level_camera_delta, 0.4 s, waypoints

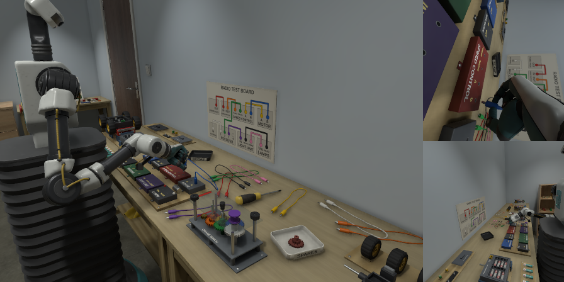R -114 465 1093, 70 70 12, -10 -6 99, 0, tips 18 36 106, 18 56 109, 7 45 63, -10 43 55, -23 42 51. Base. Camera 533, -1 31 95, 100 3 0

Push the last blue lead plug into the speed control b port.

R500508501499500500501t502512494i503487492m500500500r500500500l500500500 B500501500
